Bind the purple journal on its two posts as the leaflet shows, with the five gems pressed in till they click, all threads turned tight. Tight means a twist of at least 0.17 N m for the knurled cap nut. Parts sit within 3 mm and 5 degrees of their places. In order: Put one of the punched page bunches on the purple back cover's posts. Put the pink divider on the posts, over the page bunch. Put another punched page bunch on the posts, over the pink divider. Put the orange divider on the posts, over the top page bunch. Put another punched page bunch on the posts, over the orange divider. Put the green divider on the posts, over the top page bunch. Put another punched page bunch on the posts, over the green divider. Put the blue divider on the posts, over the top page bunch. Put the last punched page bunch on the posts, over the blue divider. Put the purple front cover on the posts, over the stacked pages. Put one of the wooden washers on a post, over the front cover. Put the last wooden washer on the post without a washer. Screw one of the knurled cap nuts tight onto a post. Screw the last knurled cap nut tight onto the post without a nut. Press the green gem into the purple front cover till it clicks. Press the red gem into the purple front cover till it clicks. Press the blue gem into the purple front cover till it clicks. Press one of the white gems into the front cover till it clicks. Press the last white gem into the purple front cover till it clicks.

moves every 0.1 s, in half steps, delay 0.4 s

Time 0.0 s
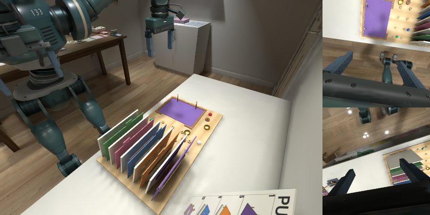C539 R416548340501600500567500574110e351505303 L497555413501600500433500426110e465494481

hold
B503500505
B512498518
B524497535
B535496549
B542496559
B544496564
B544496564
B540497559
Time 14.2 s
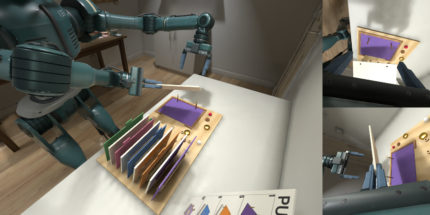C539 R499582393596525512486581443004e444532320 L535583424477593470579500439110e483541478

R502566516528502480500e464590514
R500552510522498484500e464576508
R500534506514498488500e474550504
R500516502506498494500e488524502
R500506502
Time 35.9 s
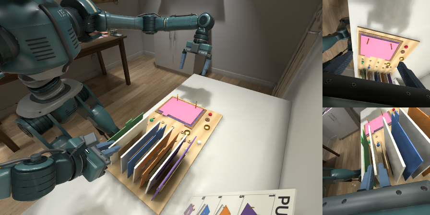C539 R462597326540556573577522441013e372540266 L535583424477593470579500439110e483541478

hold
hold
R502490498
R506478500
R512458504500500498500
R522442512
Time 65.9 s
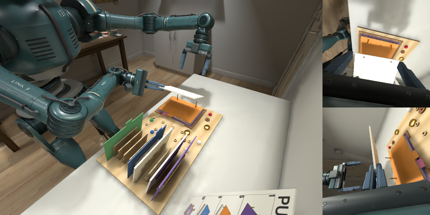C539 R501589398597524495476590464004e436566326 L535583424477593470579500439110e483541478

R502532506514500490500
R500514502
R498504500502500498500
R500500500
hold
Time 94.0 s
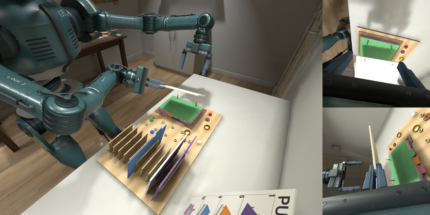C539 R502586396596526497475586456004e438560323 L535583424477593470579500439110e483541478

R502564512528502480500e476540526
R502552510524500482500
R502534506516500488500
R500518502508500494500
hold
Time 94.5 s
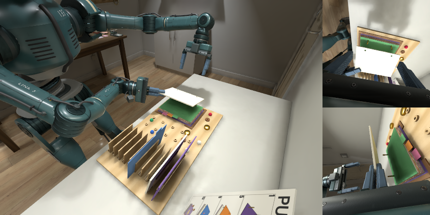C539 R502599400599514494485597480004e433572331 L535583424477593470579500439110e483541478

hold
hold
hold
R502500500
hold
R502498500
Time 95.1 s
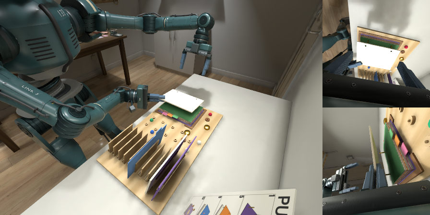C539 R502606402600507495492599490004e430578335 L535583424477593470579500439110e483541478

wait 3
R500502498
hold
R500506498500502500500
R502508498
R500508500
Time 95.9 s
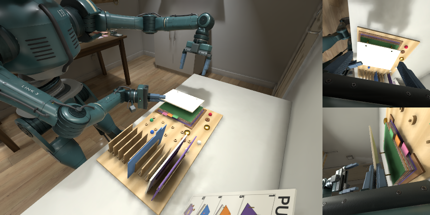C539 R502606402600507495492599490004e430578335 L535583424477593470579500439110e483541478

R500510500
R500512500
R500512500
R500514500498500502500
R500518500496500504500
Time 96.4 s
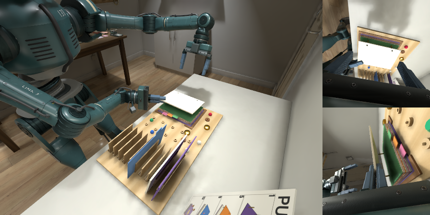C539 R503608401600507494492599490004e429578336 L535583424477593470579500439110e483541478

R500514500496500502500
R500510500
hold
hold
hold
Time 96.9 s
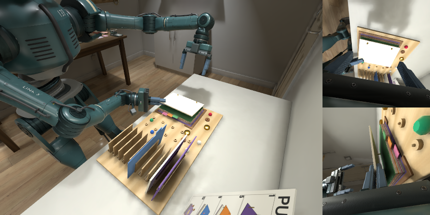C539 R503612401599509495491599488004e428580337 L535583424477593470579500439110e483541478

R500500500500500500510
R500500500500500500508
hold
hold
R498500500
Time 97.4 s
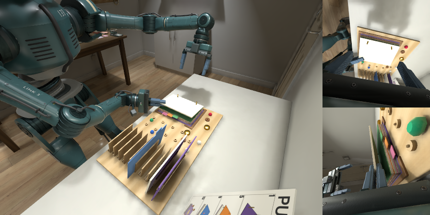C539 R503613401599509494490599487004e428580337 L535583424477593470579500439110e483541478

R492500500
R482500500
R470500502
R466494502498500502500e498502490
R464484502e502496488
R476456500494500504500
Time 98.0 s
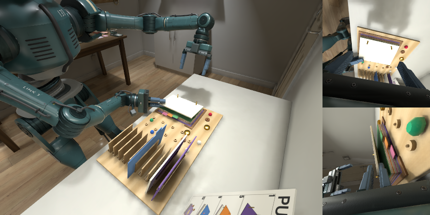C539 R502613401599509494490599487012e428580337 L535583424477593470579500439110e483541478

R494416498490500508500
R506390486484496508500e534448460
R506384470480488508500e536432440
R504398446476480504500e522424408
R500420418472470500500e498412372
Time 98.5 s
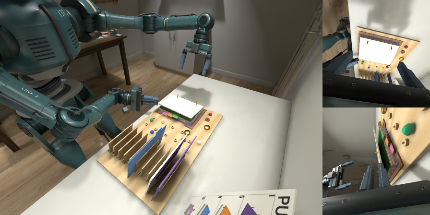C539 R494608402599511494488598485012e428580334 L535583424477593470579500439110e483541478

R496436396468462498500e468398346
R492448388468460496500e440390346
R490460388470460496500e412392358
R488468392470458496500e390402378
R484474400472460496500e384418406
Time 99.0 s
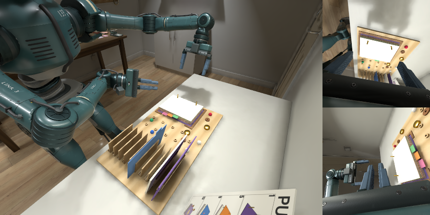C539 R494580390598516507487592463012e434561312 L535583424477593470579500439110e483541478

R482482408472462496500
R480490414474464496500
R478498416474464496500
R474502418474464496500
R472506420474464498500
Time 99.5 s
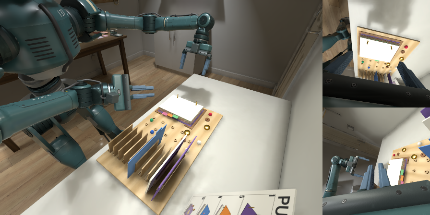C539 R491569360590519538511577437012e409533276 L535583424477593470579500439110e483541478

R470512414472462498500
R468516408470460496500
R464522404470458494500
R464534404470458496500e492500500
R464546406470460496500e506498500
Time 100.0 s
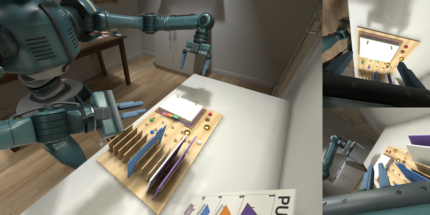C539 R484568336574529560537557427012e381532266 L534583424477593470579500439110e483541478

R468554416472462496500e516500500
R474552436478470498500e516508502
R484536458484480498500e514508502
R492522478492488500500e510502502
hold
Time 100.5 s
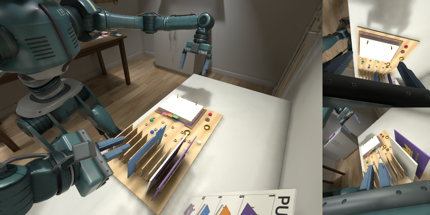C539 R475577309550547573566534433012e373536266 L535583424477593470579500439110e483541478

R500502500
hold
hold
hold
hold
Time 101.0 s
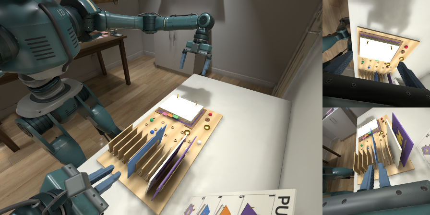C539 R470585298539555574577525441012e376537266 L535583424477593470579500439110e483541478

R500502502
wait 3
R502502504498500498500
R504508510
R508514518
R512520526500500498500
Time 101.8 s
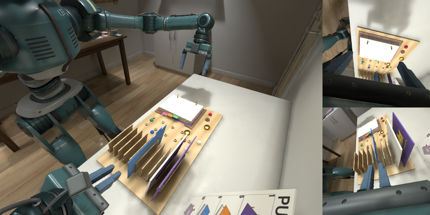C539 R470585298538555574577525441012e376538266 L535583424477593470579500439110e483541478

R516522530
R516522530498500498500
R516524532
R516524532
R516522528
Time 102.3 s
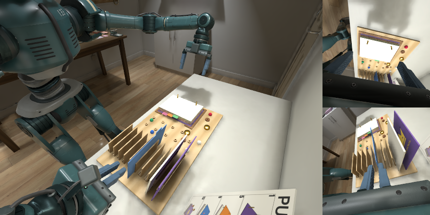C539 R472589303539555573577523441012e378539266 L535583424477593470579500439110e483541478

R514520526
R510516520
R506510512
R504504506
hold
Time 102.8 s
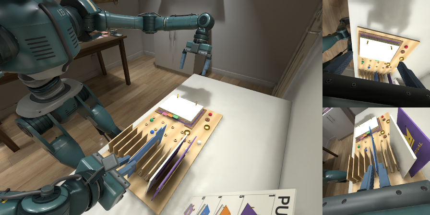C539 R477595311540556573578522441012e383542268 L535583424477593470579500439110e483541478

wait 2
R500500498500500500488
hold
R500500500
hold
R500500500500500500500
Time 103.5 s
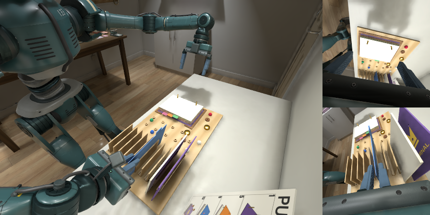C539 R478597314540556573577522441012e385544268 L535583424477593470579500439110e483541478

hold
hold
R502490500
R506478500
R512460502
R520446510e514476498
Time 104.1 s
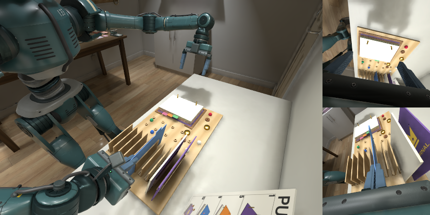C539 R478597314539556573578523441001e385544268 L535583424477593470579500439110e483541478

R540444536e538476504
R560448564e558480512
R572452576
R574456578
R574456582
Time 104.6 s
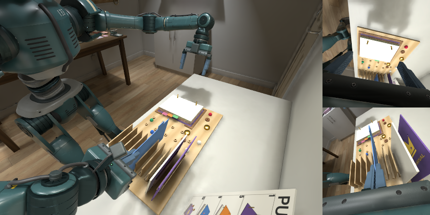C539 R481589315540556573578522441001e386540268 L534583424477593470579500439110e483541478

R572456582
R570460586504508500500
R560468588508516500500
R534486578516530502500e528482520
R506506566524542504500e504476502
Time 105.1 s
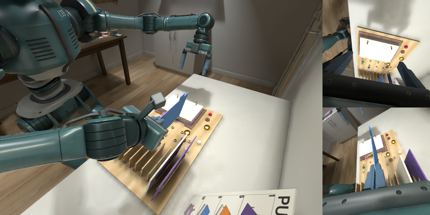C539 R500576335539556573578523441001e406535274 L535583424477593470579500439110e483541478

R492512554526544502500e502460502 Le500504500
R490514546524538502500e516436516
R490512540522534502500e530412536
R490512534522534504500e540410556
R492514534522538504500e546428570
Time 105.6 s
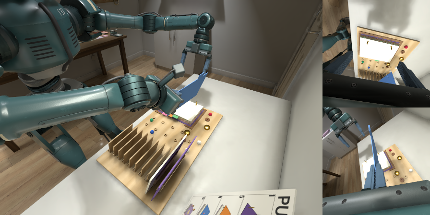C539 R512569358553548569563531429001e418530282 L535583424477593470579500439110e483541478

R492516542524542502500e548468568
R488520550526548504500e546520552
R484524556530554504500e548564546
R484524558532558504500e552580560
R482524560532558504500
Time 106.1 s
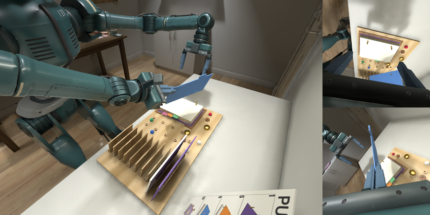C539 R509573370574535557536550421001e427509294 L535583424477593470579500439110e483541478

R482526560534556504500
R482530558534554502500
R484538552536546498500e518592590
R488548544538536492500e504586578
R496560534538522486500
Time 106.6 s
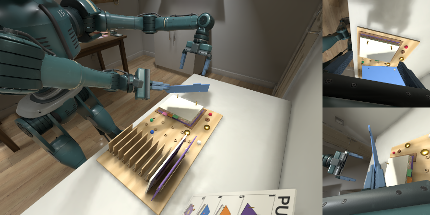C539 R505579385594527522495573432001e441524311 L535583424477593470579500439110e483541478

R502566524534512480500
R504566516532504478500e472586524
R502562514528500478500e460592512
R502548508522500484500e464572508
R502532504514500490500e476544506
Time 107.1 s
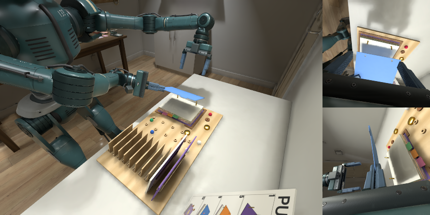C539 R502592399597522494477592468001e444549333 L535583424477593470579500439110e483541478

R502514502e488520502
hold
hold
R500502500
hold
